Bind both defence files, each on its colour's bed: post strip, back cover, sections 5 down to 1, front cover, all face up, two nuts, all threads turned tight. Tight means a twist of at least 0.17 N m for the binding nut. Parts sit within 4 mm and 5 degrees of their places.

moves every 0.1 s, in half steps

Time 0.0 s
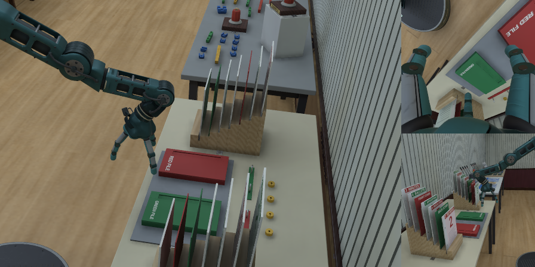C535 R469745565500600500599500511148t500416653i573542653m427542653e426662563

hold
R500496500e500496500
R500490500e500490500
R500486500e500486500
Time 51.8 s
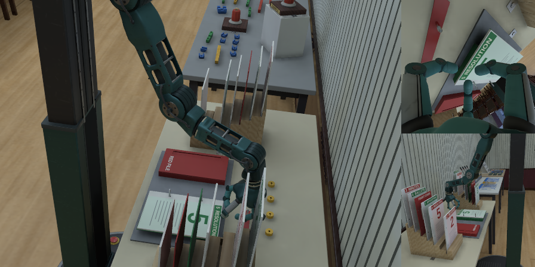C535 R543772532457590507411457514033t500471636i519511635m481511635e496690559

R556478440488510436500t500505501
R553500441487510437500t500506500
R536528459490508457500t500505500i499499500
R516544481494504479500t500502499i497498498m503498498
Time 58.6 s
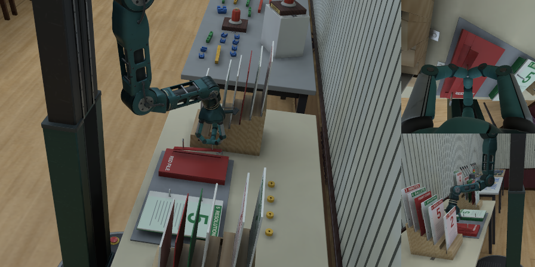C535 R528768617505597475475477406000t500490636i507504636m494504636e468698578

Ri480487479
Rt500515487i482487481m517490483
Rt500512491i486490487m513492489
R500500500i486490487m513492489
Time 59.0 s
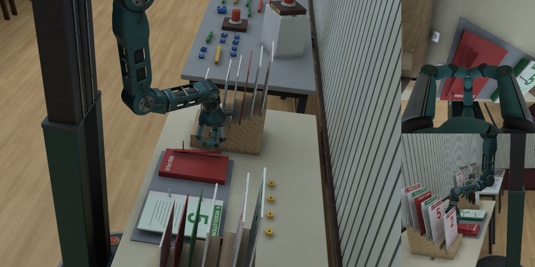C535 R529770617505597476475478406000t500490636i507504636m494504636e468698578

R497506499i486490487
R497514497499500498500t500512490i486489486
R497516497i486489486
R500512500501500502500i486489486
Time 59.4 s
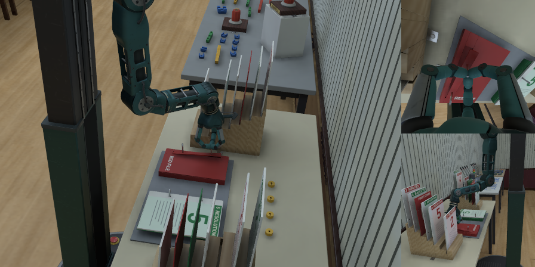C535 R528772617506597476475478406000t500490636i507504636m494504636e467698577

R502510499501502504500i486489486
R502510499501506504500i485489485m514491487
R500510500500506504500t500514488i483488483m516490485
R498510501500506506500t500516486i481487480m517489483
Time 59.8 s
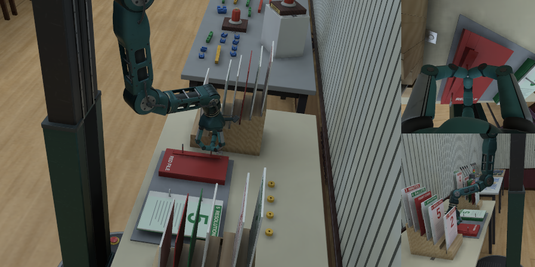C535 R528775617502597476472478407000t500490636i507504636m494504636e469698578

R498510501501504508500i480486479m518489482
R498512501503502507500i480486479m518489482
R498512501503500507500i480486479m518489482
R498510501500498506500i481486479m518489482
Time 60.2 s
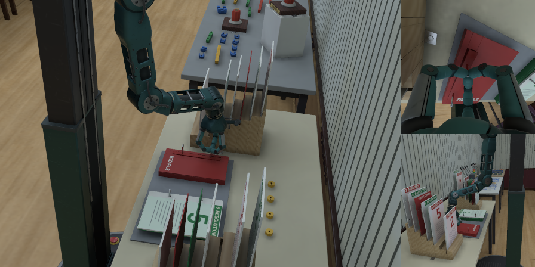C535 R529777617497597478472478406000t500490636i507504636m494504636e472697580

R497508503501496504500i481486479m518489482
R497508503505494502500i481486479m518488482
R497508503509492501500i481486479m518489482
R498508501511494502500i481486479m518489482
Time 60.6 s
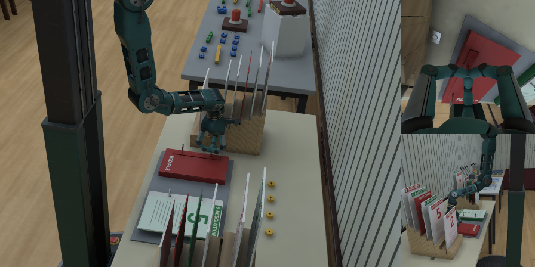C535 R529777618497598482477481405001t500490636i508504636m494504635e472697580

R499510496515496501500i481486479m518489482
R497512493517498500500t500516486i481486480m518488483
R498512494513500499500i481486480m518488483
Ri481486480m518488483
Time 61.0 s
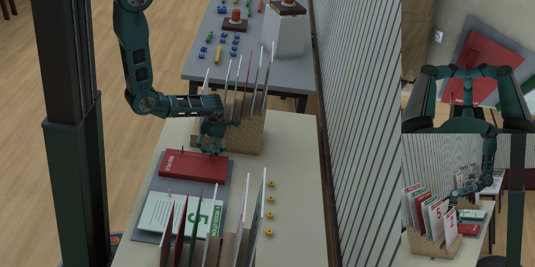C535 R528777617498600492477491403001t500490635i508504636m494504635e470697578

Ri481486480m518488483
Ri481486480m518488483
R498508501i481486480m518488483
R498502501i481486480m518488483
R498494501496500501500i481486479m518488482
R498480501490500497500i481486479m518488482
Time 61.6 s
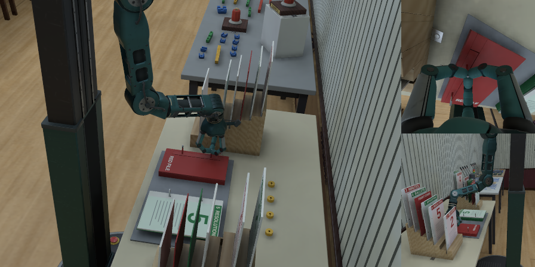C535 R528777617497600491477490403000t500490636i508504636m494504636e470698578

R498466501484500491500i481486479m518488482
R496468501480502486500i481486479m518488482
R499476503480502486500i481486479m518488482
R501488502i481486479m518488482
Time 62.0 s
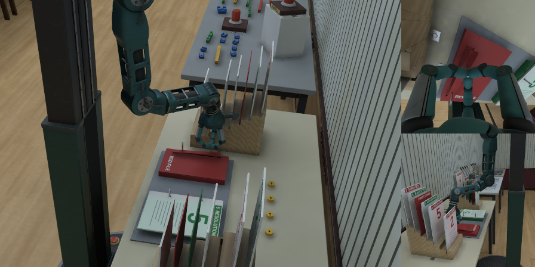C535 R528771617505597478475480405000t500490636i508504636m494504636e467698577

R503496501497500497500i481486479m518488482
R500500500i481486479m518488482
Rt500516485i481486479m518488482
Ri481486479m518488482
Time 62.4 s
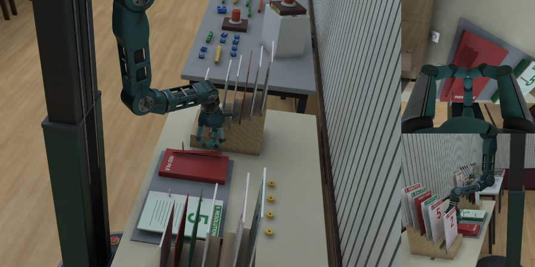C535 R528771617506597476475479406000t500490636i508504636m494504636e467698577

R499504496i481486479m518488482
R499510496498500501500i481486479m518488482
R499512496499500503500i481485479m518488482
R500510500i481485479m518488483
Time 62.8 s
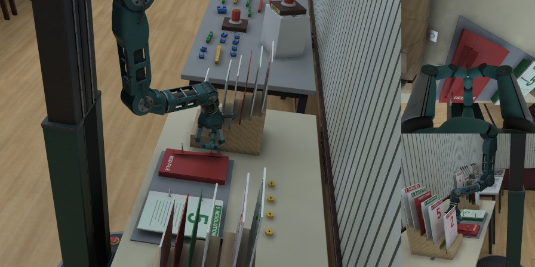C535 R528772617506597476475478406000t500490636i508504636m494504636e467698577

R502510499501502502500i481485479m518488483
R502510499500506504500i481485479m518488483
R500510500500508504500i481485478m518488482
R498510501502506506500i481485478m518488482
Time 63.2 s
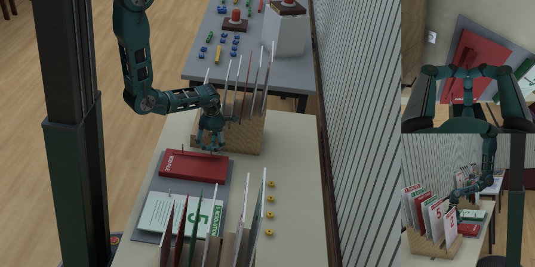C535 R528774617503597476472477407000t500490636i507504636m494504636e469698578

R498512501503504507500i481485478m518488482
R498514501501502508500i481485479m518489483
R496512501501500508500i481485479m518489483
R496510501502498506500i481485479m518489483
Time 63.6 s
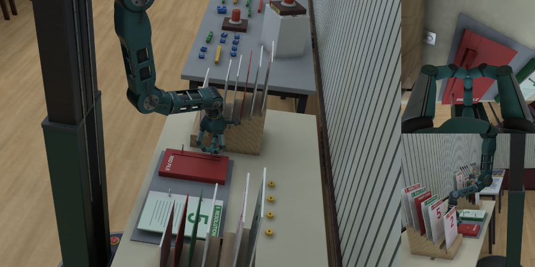C535 R528777617497597477472477407000t500490636i508504636m494504636e472697580

R494508502502494506500i481485479m518489483
R494508502503492503500i481485479m518489483
R494510502509494501500i481485479m518489483
R496510500513494501500i481485479m518489483
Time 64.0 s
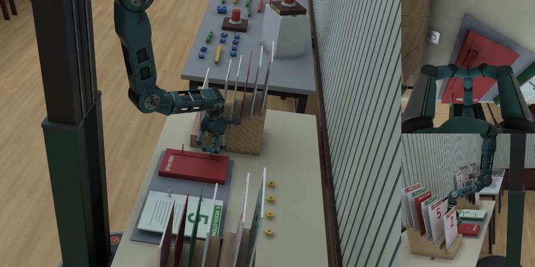C535 R529777618497598480476480405001t500490635i508504636m494504635e472697580

R496512495516496502500i481485479
R496512491517498500500i481485479m518489483
R496512491511500500500t500516486i481485479m518489483
Ri480485478m518489483
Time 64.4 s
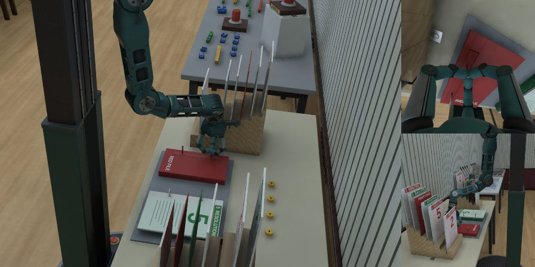C535 R528778617498600491478490403001t500491635i508504636m494504636e470697578

Ri480485479m518489483
Ri481485479m518489483
R498508501i481485479m518489483
R497502499i481485479m518489483
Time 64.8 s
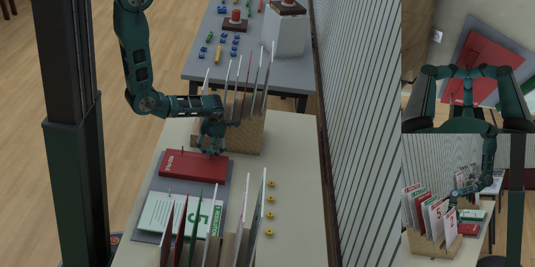C535 R528778617497600491478491403001t500491635i508504636m494504636e470697578

R497494499i481485479m518489483
R496480501492500497500i480485478m518489483
R496466501483502489500i480485478m518489483
R496466501480502486500i480485478m518489483
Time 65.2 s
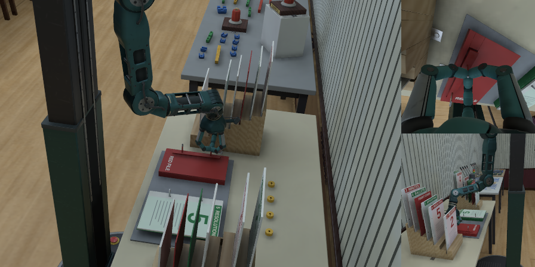C535 R528774617500599485477486404000t500491635i508504636m494504636e468698577

R499474503481502488500i480485478m518489483
R501488502486502492500i480485478m518489483
R503496501i480485478m518489483
R500500500500500500500i480485478m518489483
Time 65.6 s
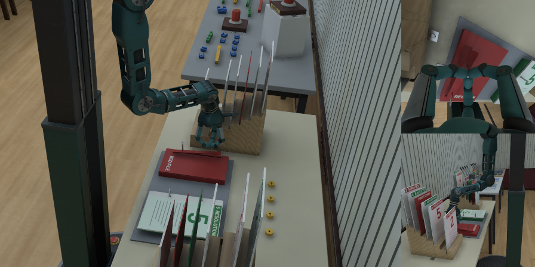C535 R528771617506597475475478406000t500491635i508504636m494504636e467698577

Ri480485477m518489482
Ri480485477m518489482
R499504498i480485477m518489482
R499508498i480485477
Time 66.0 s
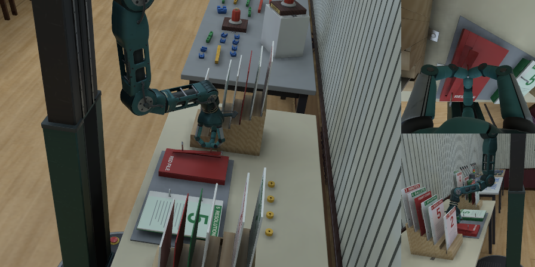C535 R528771617506597476475478406000t500491635i508504636m494504636e467698577

R502512499501498502500i480485477
R502512499501500502500i480485477
R502510499500502504500i480485477
R500508500500506504500i480485477
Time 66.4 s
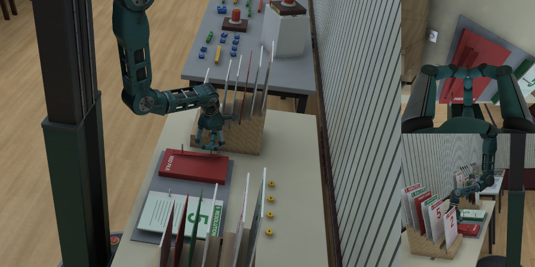C535 R528774617504597476475478406000t500491635i508504636m494504636e468698578

R501508502501506504500i480485477
R498512501502506506500i480485477
R498512501501504508500i480485477
R497514499501502508500i480485477
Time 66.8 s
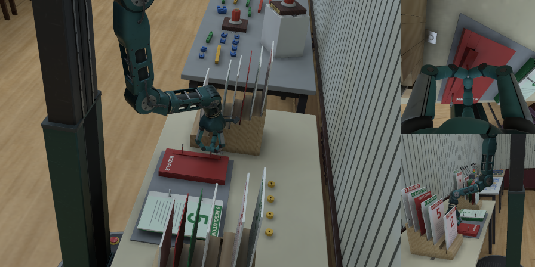C535 R528776617500597477472478407000t500491635i508504636m494504636e470697579

R496512500501500508500i480485477m518489483
R496510501502498506500i480485477m518489483
R495508504502496506500i480485477m518489483
R494506502503494503500i480485477m518489483
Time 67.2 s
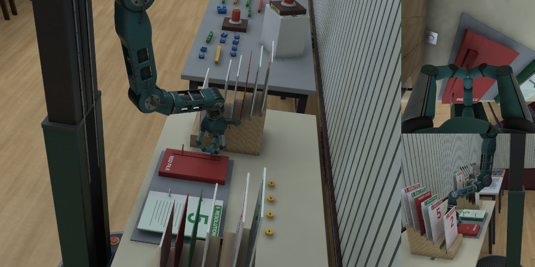C535 R529777618496597478474478406000t500491635i508504636m494504636e473697580

R494508502509492501500i480485477m518489483
R496508500513494501500i480485477m518489483
R496510495515496501500i480485478m518489483
R496512491517498500500i480485477m518489483
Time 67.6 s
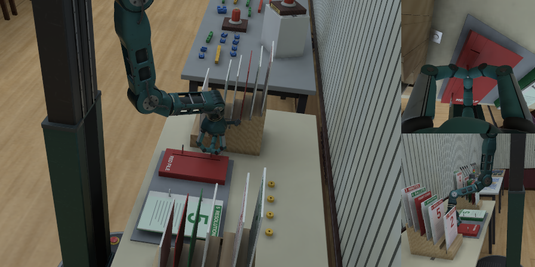C535 R529777618497599486478486404000t500491635i508504636m494504636e471697579

Rt500516487i480485478m518489483
R497510499505500502500i480485477m518489483
R498508501501500502500t500515488i480485478m518489483
Ri480485478m518489483
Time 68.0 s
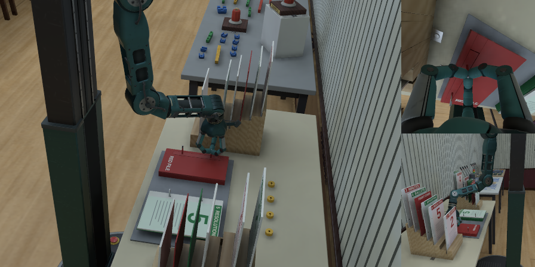C535 R528778617497600492478491403000t500491635i508504636m494504636e470697578

Rt500516487i480485477m518489483
Ri480485477m518489483
R497502499i480485477m518489483
R497494499498500501500t500515488i480485477m518489483
R496480501490500497500t500516487i480485477m518489483
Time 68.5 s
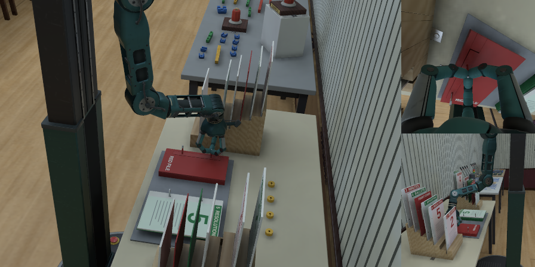C535 R528777617497600491478490403000t500491635i508504636m494504636e470698578

R496466501483500489500i480485477m518489483
R496466501480502486500i480485477m518489483
R498476501481502488500i480485477m518489483
R501488502488502492500i480485477
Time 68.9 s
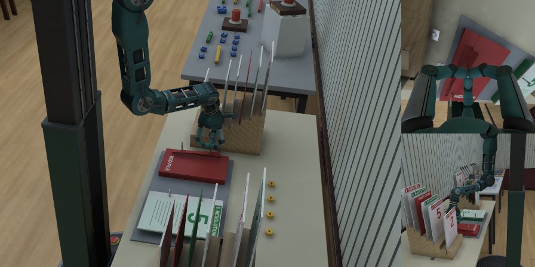C535 R528771617505597477476479405000t500491635i508504636m494504636e467698577

Ri480485476
Ri480485476
Ri480485476
Ri480485476
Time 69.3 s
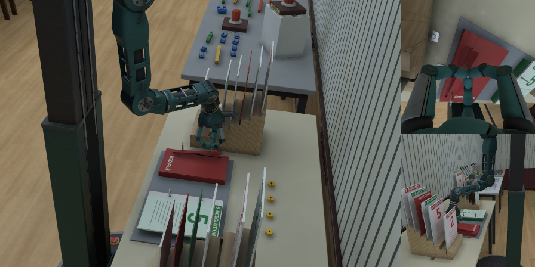C535 R528771617506597477475479406000t500491635i508504636m494504636e467698577

Ri480485476
R499502498i480485476
R499506496498498501500i480485476
R499508496i480485476
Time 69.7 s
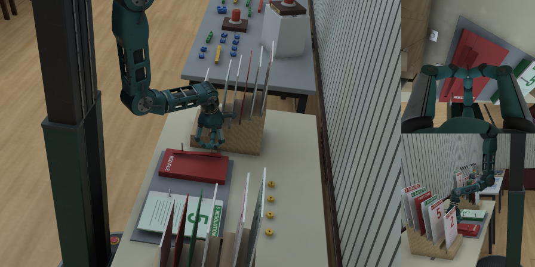C535 R528772617506597476476478405000t500491635i508504636m494504636e467698577

R500510500499500503500i480485476
R500510500501502504500i480485476
R502510499501504504500i480485476
R502508499500506504500i480485476
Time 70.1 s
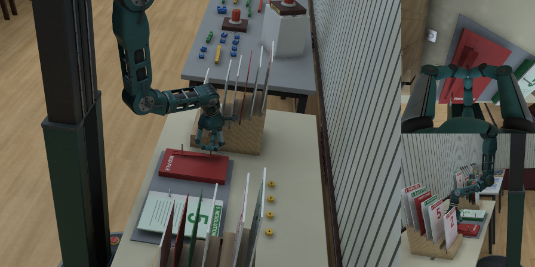C535 R528774616504597476474478406000t500491635i508504636m494504636e468698578

R501510502500508504500i480484476
R498512501500506506500i480484476
R496512501503504507500i480484476
R496512500504500509500i480484476
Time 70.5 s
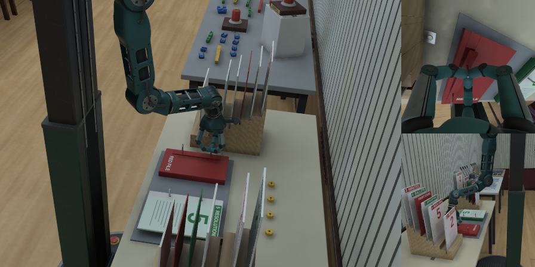C535 R528776617499597477472478407000t500491635i508504636m494504636e470697579

R496512500501498508500i480484476m518489483
R494510502500496506500i480484476m518489483
R495506504503494503500i480484476m518489483
R494508502507494502500i480484476m518489483
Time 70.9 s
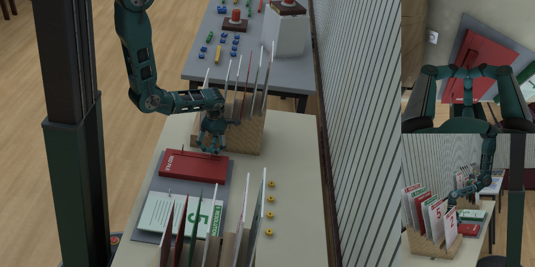C535 R529777618496598479476479405000t500491635i508504636m494504636e473697580

R494508502511494502500i480484476m518489483
R495508498513494501500i480485476m518489483
R495510493517496500500i480485476m518489483
R496512491515500501500i480485476m518489483
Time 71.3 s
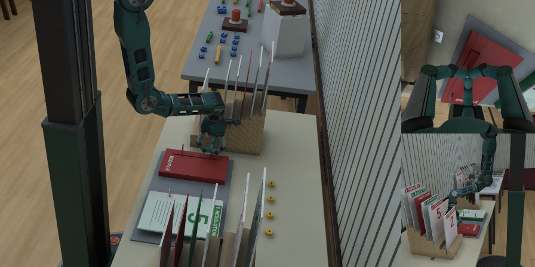C535 R529777618497599489478489403001t500490635i508504636m494504635e471697579

Rt501515488i480485477m518489483
Ri480485477m518489483
Ri480485477m518489483
Ri480484477m518489484
